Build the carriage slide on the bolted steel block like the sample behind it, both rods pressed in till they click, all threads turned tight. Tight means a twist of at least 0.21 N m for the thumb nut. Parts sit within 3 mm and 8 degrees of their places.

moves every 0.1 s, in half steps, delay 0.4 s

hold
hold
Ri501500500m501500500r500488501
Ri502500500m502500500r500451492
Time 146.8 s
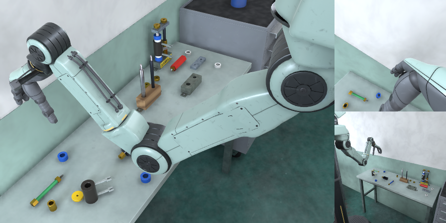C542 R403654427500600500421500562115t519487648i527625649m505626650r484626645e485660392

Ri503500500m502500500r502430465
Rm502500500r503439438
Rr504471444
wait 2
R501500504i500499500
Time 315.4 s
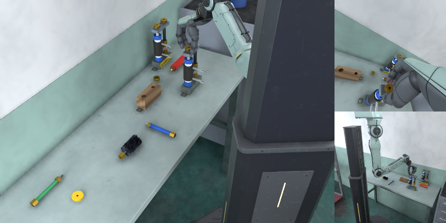C542 R512683550500600500439500579031t520531649i530581650m508581650r487548579e565655454

R500502500497416499500t500506500i500494500m500495500
R501502502497410499500t500507500i500493500
R501500502497432499500t500501499i500493499m500495500
R499498503497468499500i500493499m500495500
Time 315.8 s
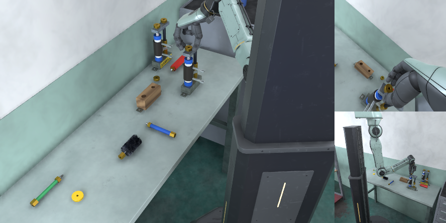C542 R512683550500600501408500538031t520531649i530581650m508581650r487548579e563654464

Ri500498499m500495500
Rm500495500
Rt500503499i499497499m500500499
R502500499t500510498i499494499m500497498r500500498
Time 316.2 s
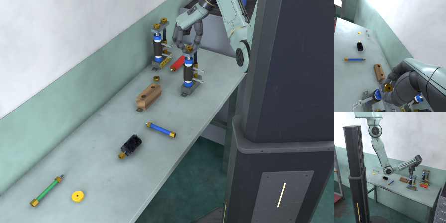C542 R513683550500600501402500480024t520533650i531576651m508576650r487548579e560650481

R502500499500510500500t501515497i499492498m500494497r500500496
R501500497500544500500i499492498
R501500497500578500500r500500496
R501500497502586499500t502515496i498491497m499493497r500500497
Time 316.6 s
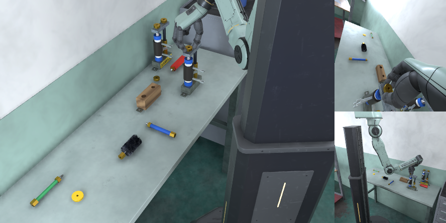C542 R512683550500600500403500476023t520532649i531574650m508573651r487548579e559650482

R499500498502582499500t503517496m499492497r500500497
R499502498500578500500t503518495i498490497m499491496r500501497
R500500500500572500500t504518495m500491496r500501497
R500500500502566499500r500501497
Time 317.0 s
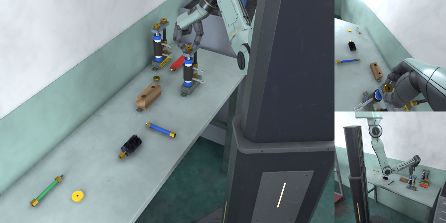C542 R513683550500600499400500507021t519534649i531573650m508573650r487548575e561652474

R499500498502564499500r500501497
R499500498502564499500
R499500498502562499500
R499500498502562499500r500502499
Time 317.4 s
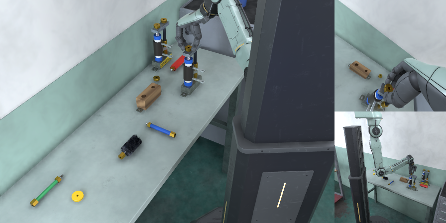C542 R513683551500600499421501562020t518534648i531573650m507573650r487549571e564654459

R499500498500562500500
R499500498500564500500
R497500499499564498500
R497500499499566498500
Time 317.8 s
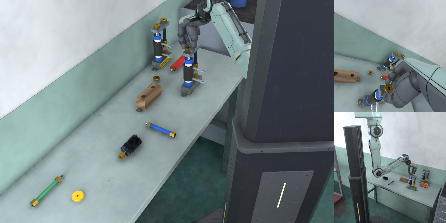C542 R513683551500600500459500591020t519534648i531573650m508573650r487550568e566655452

R497500499499570498500
R497500499499576498500
R497500499499578498500t503512497i499493498m500494498
R497500499499574498500t501504499i500498499m500498499
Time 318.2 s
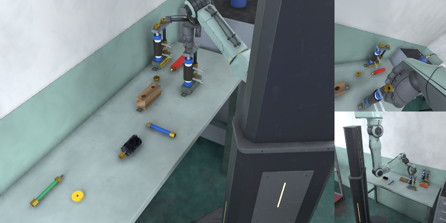C542 R513683551499600500506500600020t519534648i531573650m508573650r486552568e564654455

R497500499497552499500t500499500i500501500m500501500
R497500499497494499500
R497500499497438499500t500499500i499501500
R499500498500418500500t500499500m500500499
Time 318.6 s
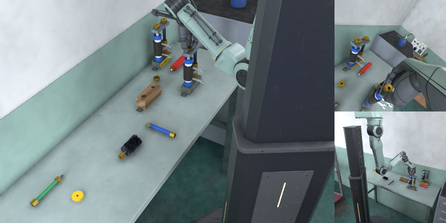C542 R513684550499600501558500582020t519534648i531573650m508573650r486552568e555653463

R499500498501418502500t500496500i500503500m500503500
R500500500500422500500t500495500i500504500m500504500
R498500501502430499500t500497500m500504500
R498500501501436502500t501500500r500499502
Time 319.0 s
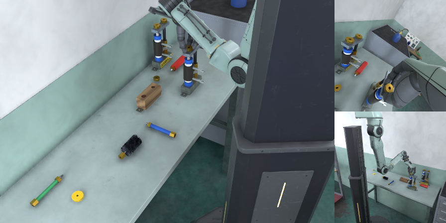C542 R513684551500600499557500582024t519533648i531576651m508576650r486552568e555653464

R500500500501436502500t501503500i500502500r500498506
R502500499501438502500i500501499r500497508
R502498499501440502500r500498508
R500500500500440500500r500499506
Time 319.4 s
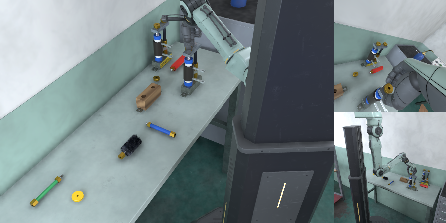C542 R513684550501600499509501600031t519529648i531579651m508579650r486552568e564654455

R498500501500438500500
R499500503500436500500r500500502
R501500502498436501500
R502500499498432501500
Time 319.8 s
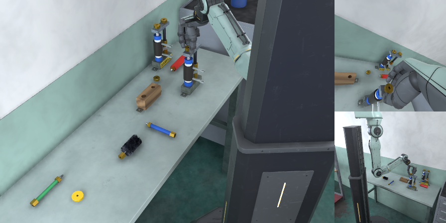C542 R513683550500600500457500590031t520531648i531581650m508581650r487549576e566655452

R502500499498426501500
R501502502500422500500t500502500i500499500m500498500
R501502502500416500500t500504500i500496500m500495500
R500500500497414499500t500504500
